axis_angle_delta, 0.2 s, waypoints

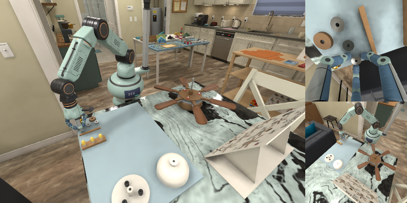R 356 -442 24, 1 -1 -100, 60 -80 1, 30, tips 0 -22 147, 20 11 147, -20 12 146. Base. Camera 1032 -368 574, -71 42 -57, 51 86 0

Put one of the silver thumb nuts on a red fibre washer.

position: 0.0 0.0 0.0; gripper: 2.1; thumb: 0.0 0.5 0.0; index: -0.5 -0.3 0.0; middle: 0.4 -0.3 0.0
base: 0.0 0.0 0.0
